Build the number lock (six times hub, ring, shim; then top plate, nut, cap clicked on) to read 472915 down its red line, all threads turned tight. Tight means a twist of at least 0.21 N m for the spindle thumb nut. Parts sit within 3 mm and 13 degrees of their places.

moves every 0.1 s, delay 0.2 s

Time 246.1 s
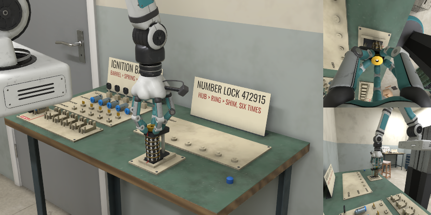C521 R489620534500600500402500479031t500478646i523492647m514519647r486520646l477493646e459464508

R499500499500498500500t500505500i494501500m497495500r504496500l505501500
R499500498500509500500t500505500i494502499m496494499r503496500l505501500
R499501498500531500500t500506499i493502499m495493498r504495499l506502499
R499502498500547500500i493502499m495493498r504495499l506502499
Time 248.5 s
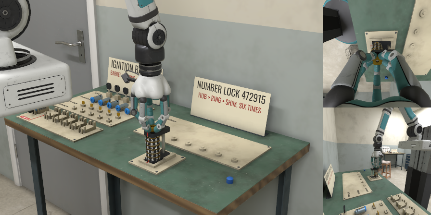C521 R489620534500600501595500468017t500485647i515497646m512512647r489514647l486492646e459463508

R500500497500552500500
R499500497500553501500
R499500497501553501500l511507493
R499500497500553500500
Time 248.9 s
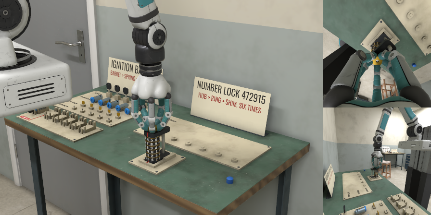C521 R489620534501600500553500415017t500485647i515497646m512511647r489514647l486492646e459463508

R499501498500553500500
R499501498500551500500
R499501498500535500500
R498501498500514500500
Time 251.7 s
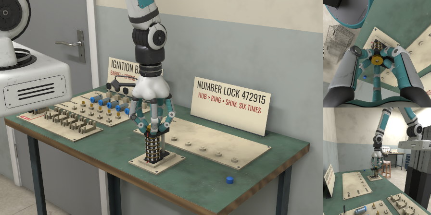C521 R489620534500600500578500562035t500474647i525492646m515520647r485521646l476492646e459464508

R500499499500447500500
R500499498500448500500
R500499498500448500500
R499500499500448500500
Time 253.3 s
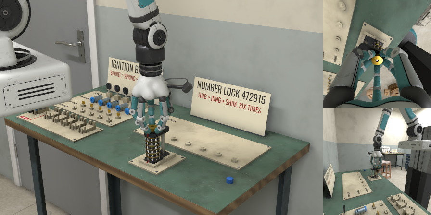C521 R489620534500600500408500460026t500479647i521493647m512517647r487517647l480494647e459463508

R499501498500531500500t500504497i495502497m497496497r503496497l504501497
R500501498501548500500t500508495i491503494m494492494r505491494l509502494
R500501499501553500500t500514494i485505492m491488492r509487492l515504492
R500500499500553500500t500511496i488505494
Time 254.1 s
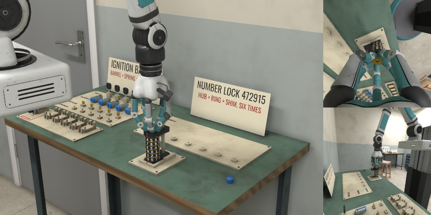C521 R489620534501600500422500563016t500485647i514492646m511513647r490512647l484497646e459463508

R499500499500553500500
R499500499500553500500
R499500499501553500500
R500500499501553500500
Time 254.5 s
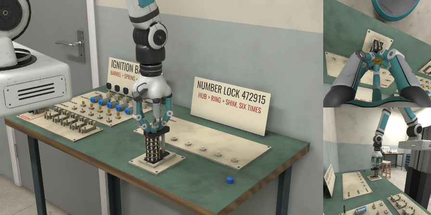C521 R489620534500600500481500598016t500485647i514492645m511513647r489512646l484497646e459464508

R499500499500553500500
R499500499500553500500
R500500499500553500500
R500500499501553500500
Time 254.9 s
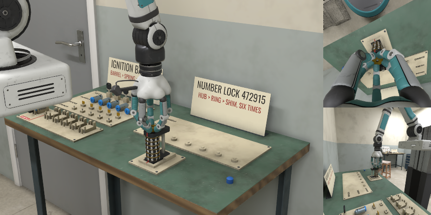C521 R489620534500600500565500576016t500485647i514492645m511513647r488512646l484497646e459463508

R500500499501553500500
R500500499500553500500
R500500499500541501500
R500500499501519500500
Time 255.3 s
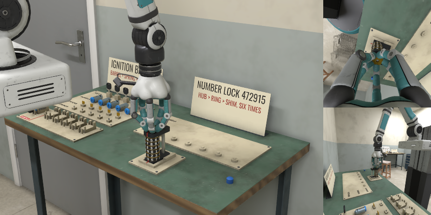C521 R489620534501600500599499516016t500485647i514492645m511513647r488512646l485497646e459463508

hold
R500500499500500500500
hold
hold
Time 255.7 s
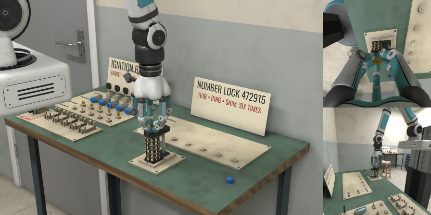C521 R489620534500600501598500479016t500485647i514492646m511514647r488512646l485497646e459463508

Rt500504498i496504498m495494497r505496497l506501497
Rt500499500i500501500m499500500r501500500l500499500
Ri501500500m500501500r500501500
Rt500498500i502500500m501501500r500501500l499499500
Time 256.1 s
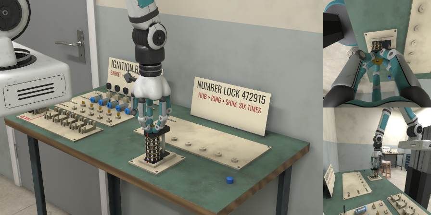C521 R489620534500600500598500479018t500484647i514492646m511514647r488512647l484497646e459464508

Rr500501499
R500500498t500498500i502500500m501501500l499499500
Rt500494499i505500499m503505499r498504499l496498499
Rt500490499i509499500m505508499r496507500l492496499
Rt500490500i509500501m505509500r497507501l492496500
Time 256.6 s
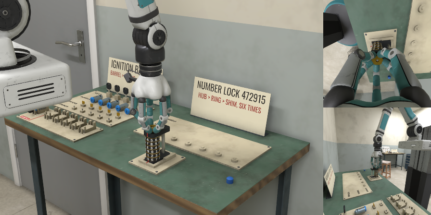C521 R489620534500600500598500479021t500482647i516491646m512515647r487514646l482496647e459464508

Rt500496500i506500501m502504500r499504501l496497501
Ri502501501m500500501
Rt500502500i500501500
hold
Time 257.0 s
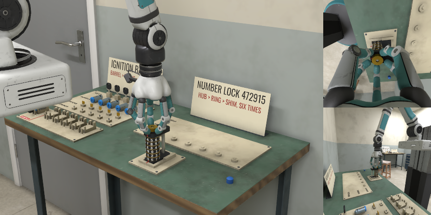C521 R489620534500600500598500479038t500472646i525491646m516522646r484520647l475493646e459464508

Rm499499500
R500500499500489500500
R499500499500470500500
R499499499500457500500
R500499499500453500500
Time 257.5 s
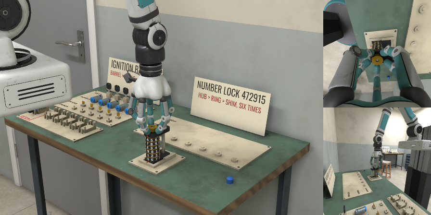C521 R489620534500600500600500492035t500474646i525492646m515521647r485520647l475492647e459464508

R500499499500452500500
R500499498500452500500
R500500498500452500500
R500500499500452500500
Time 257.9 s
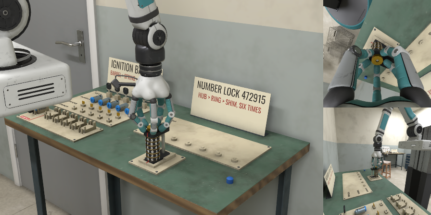C521 R489620534500600500581500559035t500474646i525492646m515521647r485520647l475492647e459464508

R500499499500452500500
R499499499500452500500r500501500
R499499499500463500500
R500500499500481500500
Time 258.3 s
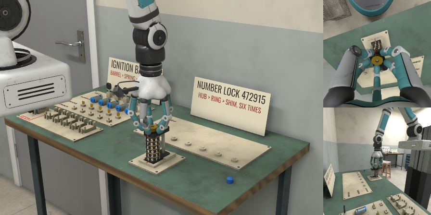C521 R489620534500600500521500598035t500474646i525492646m515521647r485520647l475492647e459464508

Rt500503500i497501500m498497500r503497500l504501500
R500499498500499500500t500504500i496502500m497496500r503496500l505502500
Rt500504500i496502500m497495500r503496500l505502500
Rt500504500i495502500m497496500r503496500l505502500
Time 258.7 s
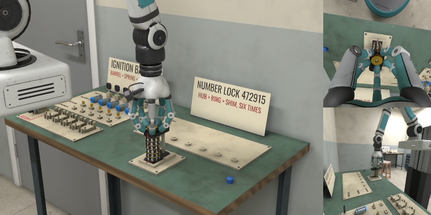C521 R489620534500600500495500600033t500476646i524492646m514520647r486520647l477492647e459464508

Rt500502499i497501498m498497498r503496498l504501498
Rt500510495i485505492m490487491r510486491l516505491
Rt500518489i474508482m483477481r517476481l528509481
Rt500521487i470509479m481474478r519473477l531510477
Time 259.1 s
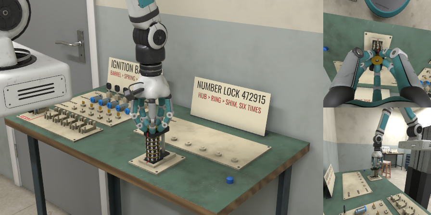C521 R489620534500600500495500600026t500479646i521494647m512517647r487518647l480494647e459463508

R499499498501512500500t500519488i473509481m483477480r518476479l529509479
R499499498501533500500t500515491i478508486m486481485r516481484l524507484
R500500498500539500500t500518489i475510482m483478481r518478481l528507481
R500500499500523500500t500516491i477509484m484480483r516479483l526506483
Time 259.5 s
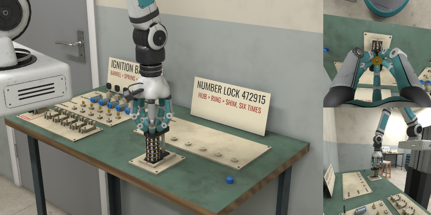C521 R489620534500600500502500600022t500481645i518493645m511515646r488515646l481495646e459464508

R499499499500507500500t500518488i474512480m481477479r518476479l529505479
Rt500515491i479511485m484481484r515481484l525504484
Rt500515491i479512485l525503484
Rt500516490i478513483m482480482r517480482l527503482
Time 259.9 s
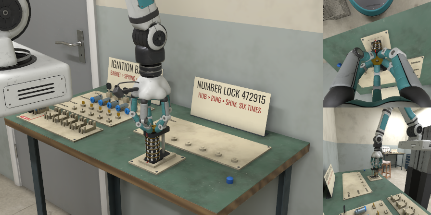C521 R489620534500600500538500593020t500482644i517492645m511514645r489514645l482496645e459464508

R500500499500502500500i478513484m483480483r517480483l527503483
R500500499500520500500m483480483
R500499499500540500500t500518489i476514482m481478481r519478481l529504481
R500500499500535500500t500521487i473515479m479475477r521475477l533504477
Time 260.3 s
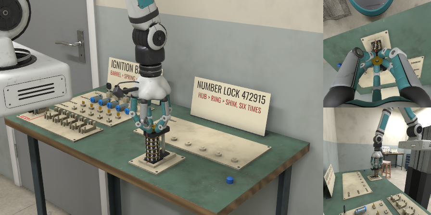C521 R489620534500600500539500592022t500481645i518492645m511515645r488515645l482495645e459464508

R500500499500515500500t500523484i470516475m478472473r523473473l536505473
Rt500521486i472515478m479474476r522475476l533504476
Rt500518489i476514482m482478481r520479481l529503481
R500499499501501500500i475515481m481477480r521478480l530503480
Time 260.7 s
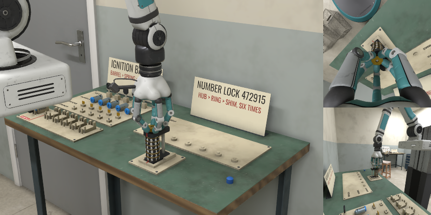C521 R489620534500600500573500568021t500482645i518493645m511515645r488515645l482495645e459464508

R500499498501516500500t500522486i471516477m479474475r523475475l534505475
R500500499500536500500t500519488i475515481m481476479r521478479l531503479
R500500499500532500500t500516490i479514484m483480483r519481483l527501483
R500499499500515500500i478515483m482479482l528502482
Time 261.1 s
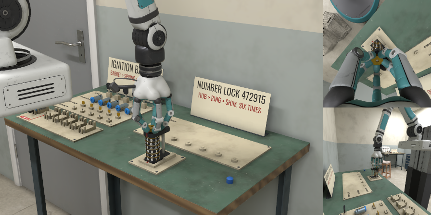C521 R489620534500600501579499561021t500482645i518493645m511515645r488515645l482495645e459464508

Rt500519488i475516480m480476479r522478479l531503479
Rt500517489i477515482m482478481r520480481l529502481
Rt500520487i473516478m480475477r522477477l532503477
R500499498501515500500t500523484i470517474m478472472r525474473l536505473
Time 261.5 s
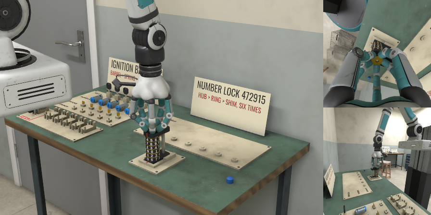C521 R489620534500600500594500535022t500481645i518493645m511515645r488515645l482495645e459464508

R500499498501537500500i469517474
R500499499500537501500t500521486i472516477m479474475r524476476l533503476
R500499499500519501500t500515491i479515484m483479482r520482483l527501483
hold
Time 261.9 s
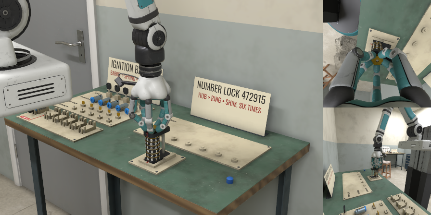C521 R489620534501600501600499509021t500482644i518493645m511515645r488515645l482495645e459464508

Rt500517490i477516483m481478481r521480482l528501482
Rt500520488i473516479m479475477r523478478l532502478
R500499499500511500500t500523484i469517473m477472471r525474472l536504472
R500499499500530500500l536504473
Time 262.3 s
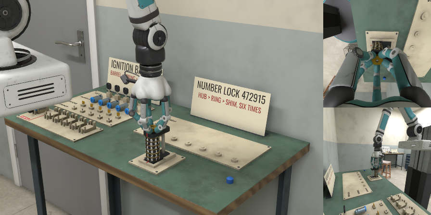C521 R489620534500600500600500493022t500481645i518493645m511515645r488515645l482494645e459464508

R500499499500532500500
R500499498500517500500t500518489i475516480m480476479r522479480l530501480
Rt500517490i477516482m481478481r521481482l528500482
R500499499501501500500t500519488i473517479m479475477r523478478l531502479
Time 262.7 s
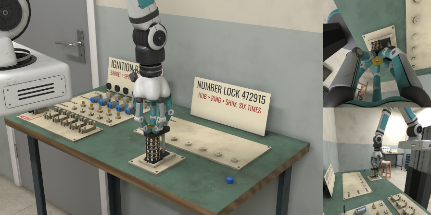C521 R489620534500600500591500459021t500482644i518493645m511515645r488515645l482494645e459464508

Rt500522486i470517475m478473473r525475474l534503475
Rt500523485i469518473m477471471r526474473l536503473
R500499499500509500500
R500499498500524500500
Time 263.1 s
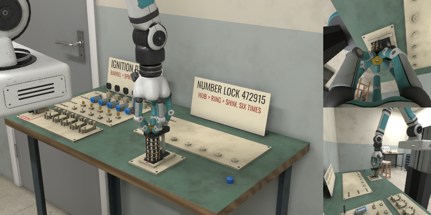C521 R489620534500600500591500458021t500482644i518493645m511515645r488515645l482494645e459464508

R500499498500526500500
R500499499500514500500
hold
hold
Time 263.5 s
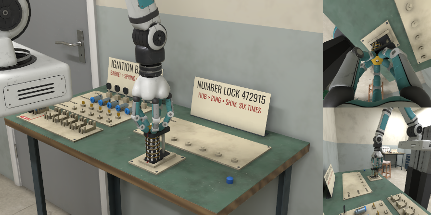C521 R489620534500600500575500434021t500482644i518493645m512515645r489515645l482495645e459464508

R500499498501516500500
R500499498501529500500
R500499499500522500500
Rm475473471r525475473l536501473
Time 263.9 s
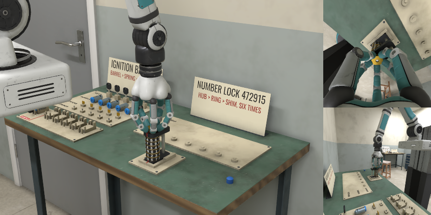C521 R489620534500600500564500423021t500481644i519493645m512514645r489515645l482495645e459464508

R500499499
Rt500524484i468508476m474474472r524475474
R500499499500503500500i468506476m474475472
R500499499500514500500
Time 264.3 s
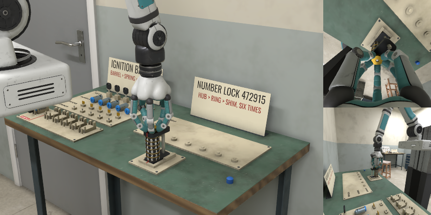C521 R489621534500600500554500416021t500481645i519501644m513514645r490515645l483495645e459464508

R500499499501523500500i467505476r524476474l536502473
R500499499501518500500
hold
Ri467504476m473476473l536501473
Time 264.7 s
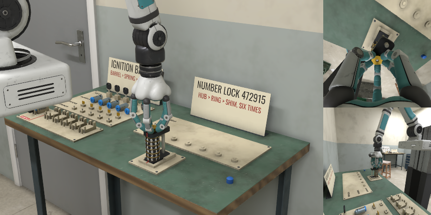C521 R489621534500600501533501406021t500481645i519500644m513513645r491515645l482495645e459464508

hold
R500499499500503500500
R500499499500513500500t500525483i466503476m472477472r523476475
R500499499500522500500
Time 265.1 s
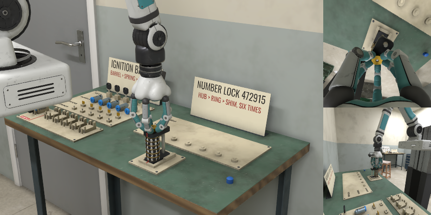C521 R489621534500600500531500405021t500481645i519499644m513513645r491515645l482495645e459464508

R500499499500517500500
Ri466502476m471477473l537500473
hold
hold
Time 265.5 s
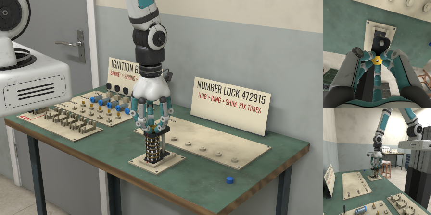C521 R489621534500600500511500401021t500481645i519499644m513513645r491516645l482496645e459464508

R500499499500508500500i465501475m470478472l537499473
R500499499500514500500
R500499499500510500500
hold
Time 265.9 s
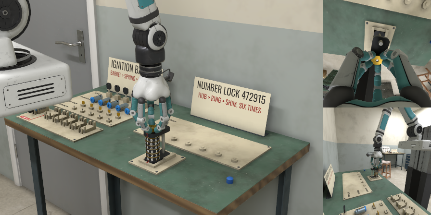C521 R489621534500600500505500400021t500481645i519498644m513513645r491516645l482496645e459464508

Rt501525483i465501475m469479472l537498472
hold
Rt501520488i472504481m476480479r517480483l530502479
Rt500507496i490500495m491493495r506493495l511500495
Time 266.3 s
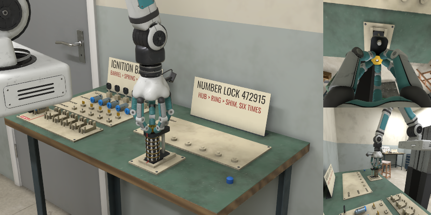C521 R489621534500600500500500400021t500481645i519498644m513513645r491516645l482496645e459464508

R500498499t500499500i500500501m500500501r500501500l500500501
Ri500499500m500501500l500499500
R500498499i500499500r500501500l500499500
R500497499t500500499i500499499m499501499l500499499
R500496499t500497500i502499499m500503499r499502499l498498499
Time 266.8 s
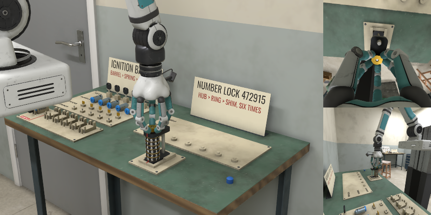C521 R489620534500600500499500400025t500479645i521498646m515514646r490517646l480496646e459464508

R499491498t500496500i503499499m501503499r499502499l498498499
R500485498500499500500t500498502i500496502m499504501r497500501l500497501
R504482496500494500500t500501500i497497500m496499499r500496499l504499499
R509483493500487500500t500511495i484502493m488488492r508485492l517504491
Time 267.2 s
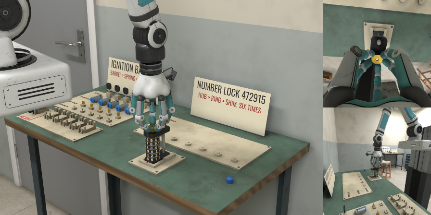C521 R489618534500600500499500400029t500476645i522497644m515516645r489519645l478495646e458462507

R515489489500477500500t500501501i500499501m499500501r499500501l500500501
R520496487500470500500t500503500i496501499m498498499r502497499l504501499
R525499484500463500500t500508496i489503494m494492494r506492494l510503494
R529499482500458500500t500498501i504498502m503504502r497505502l495498502
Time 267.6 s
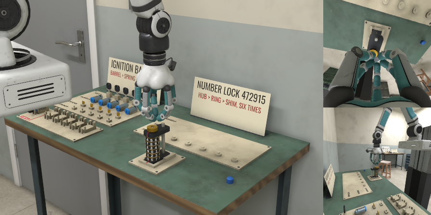C521 R494612531500600500525500403017t500481644i516495643m509513643r491512643l486495643e457459501

R529499481500456500500m505506504
R529500481500456499500
R529499481500456499500
R529499482500455500500
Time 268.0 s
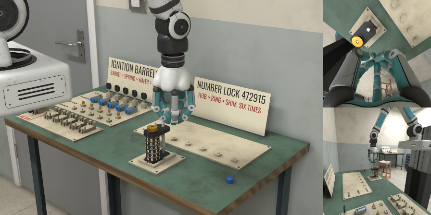C521 R506612524500600500577501436024t500479646i518494645m511516645r489516645l482494645e463461497

R529499482500455500500
R529500482500456499500
R529502482500456499500
R529506482500456499500
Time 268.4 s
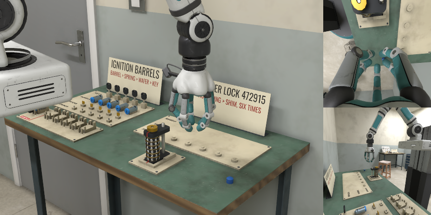C521 R518612517499600501599501489029t500478646i521493646m513518647r487518646l479493646e468463494

R527518483499459499500
R524530485499463499500
R517540489500473500500
R510543493500483500500
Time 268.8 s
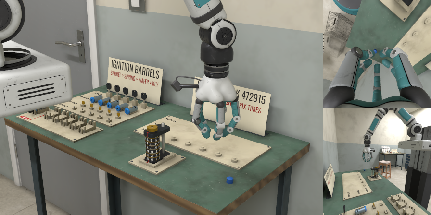C521 R531616510500600501586500551029t500478646i521493646m513518647r487518646l479493646e476469490

R504538496500491499500
R501530498500496499500
R500521499
R499513500
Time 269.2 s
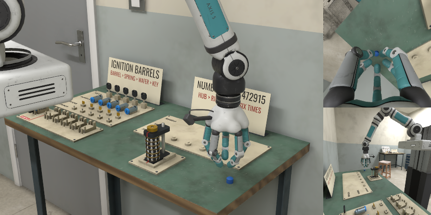C521 R536634506499600500567500574029t500478646i521493646m513518647r487518646l479493646e487483491

hold
R499500500
hold
hold
